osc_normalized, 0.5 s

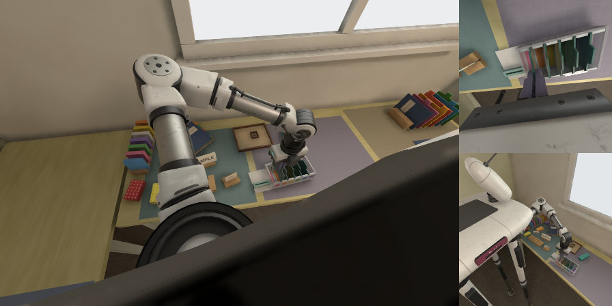R 459 -311 97, -1 1 -100, -10 -99 -1, 3. Base. Head -20 56. Camera 236 -25 648, 52 -19 -83, -35 -94 0

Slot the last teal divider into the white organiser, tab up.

[0.000, 0.003, -0.081, 0.000, 0.000, 0.000, 0.94, 0.000, 0.000, 0.000, 0.000, 0.000]
